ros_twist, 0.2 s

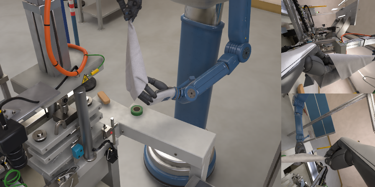R 730 72 525, 44 24 -87, -43 90 3, 0, tips 22 67 173, 31 81 179, 6 67 176, -18 70 173, -39 73 155. L 714 107 225, 20 -84 50, -98 -19 7, 0, tips 21 -60 177, 29 -76 180, 5 -71 178, -18 -70 173, -39 -73 155. Camera 1650 828 1087, -62 -47 -63, -60 80 -1

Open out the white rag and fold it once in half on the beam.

right_twist: {linear: {x: 0.005, y: 0.012, z: -0.007}, angular: {x: -0.10, y: 0.28, z: -0.63}}
right_gripper: {position: 0.000}
right_thumb: {thumb_x: 0.000, thumb_y: 0.000, thumb_z: 0.000}
right_index: {index_x: 0.000, index_y: 0.000, index_z: 0.000}
right_middle: {middle_x: 0.000, middle_y: 0.000, middle_z: 0.000}
right_ring: {ring_x: 0.000, ring_y: 0.000, ring_z: 0.000}
right_little: {little_x: 0.000, little_y: 0.000, little_z: 0.000}
left_twist: {linear: {x: 0.008, y: 0.028, z: 0.004}, angular: {x: 0.07, y: 0.02, z: -0.04}}
left_gripper: {position: 0.000}
left_thumb: {thumb_x: 0.000, thumb_y: 0.000, thumb_z: 0.000}
left_index: {index_x: 0.000, index_y: 0.000, index_z: 0.000}
left_middle: {middle_x: 0.000, middle_y: 0.000, middle_z: 0.000}
left_ring: {ring_x: 0.000, ring_y: 0.000, ring_z: 0.000}
left_little: {little_x: 0.000, little_y: 0.000, little_z: 0.000}
